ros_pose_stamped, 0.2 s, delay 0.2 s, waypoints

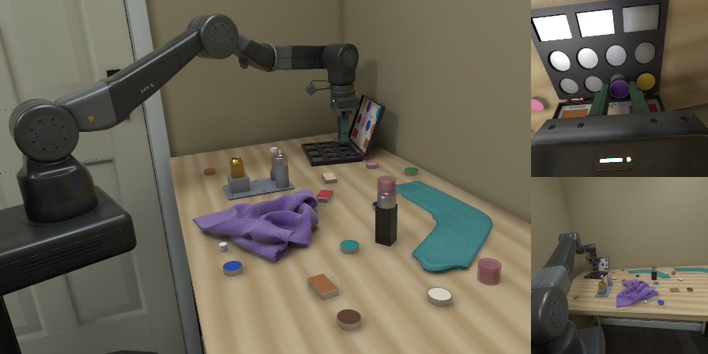R 822 -82 42, 0 0 -100, 52 85 0, 31. Base. Camera -64 -1005 391, 52 79 -34, 82 -57 -8
pose: {position: {x: 0.8222, y: -0.0816, z: 0.0418}, orientation: {x: 0.270, y: 0.963, z: 0.002, w: 0.001}}
gripper: {position: 0.0306}
base: {forward: 0.0000, left: 0.0000, turn_left: 0.000}

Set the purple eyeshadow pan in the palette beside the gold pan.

pose: {position: {x: 0.8211, y: -0.0833, z: 0.0278}, orientation: {x: 0.265, y: 0.964, z: -0.002, w: 0.004}}
gripper: {position: 0.0277}
base: {forward: 0.0003, left: 0.0007, turn_left: 0.000}
